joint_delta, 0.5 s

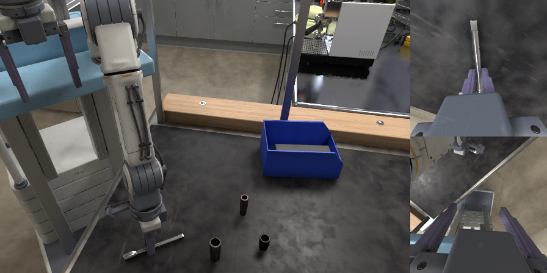R joints -29 2 110 0 68 29, 570 -27 404, 0 0 -100, 0 -100 0, 80. L joints -15 64 92 9 24 88, 721 47 14, -1 -6 -100, 99 -16 0, 10. Torso joints 888. Camera 1146 -67 705, -65 42 -64, 55 84 -1

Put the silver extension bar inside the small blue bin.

R501499500500501499500 L507378555482566505490
